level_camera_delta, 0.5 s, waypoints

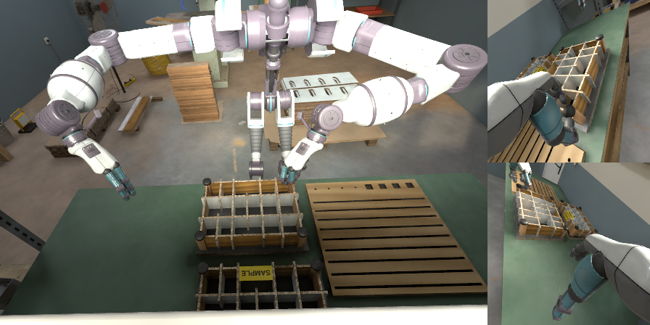R -456 585 512, 0 100 0, 75 0 -66, 119, tips 21 -14 152, 30 130 154, 6 130 155. L 145 677 579, 0 100 0, 71 0 71, 23, tips 24 -28 133, 25 -88 135, 8 -55 91. Base. Camera 772, -4 71 70, 100 6 0

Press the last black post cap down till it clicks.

R500500500t500500500i500500500m500500500 L484489485500500500501t500500500i500500499m500501501 B500500500
